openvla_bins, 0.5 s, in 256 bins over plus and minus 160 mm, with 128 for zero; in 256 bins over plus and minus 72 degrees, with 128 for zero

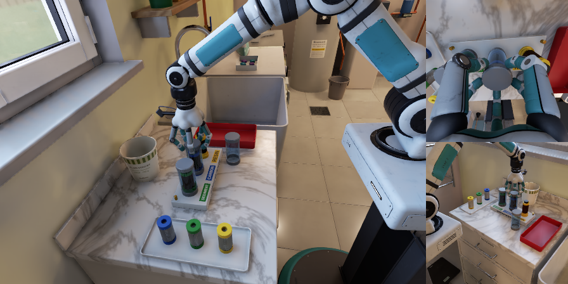R -70 8 835, 8 81 58, 93 -27 24, 58, tips 0 -37 146, 35 -11 147, 22 30 146, -22 30 146, -35 -12 146. Base. Camera 650, -8 -81 -59

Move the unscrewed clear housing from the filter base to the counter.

128 128 128 122 70 87 60 128 144 122 108 134 117 115 110 118 141 110 118 149 135 118 128 128 128
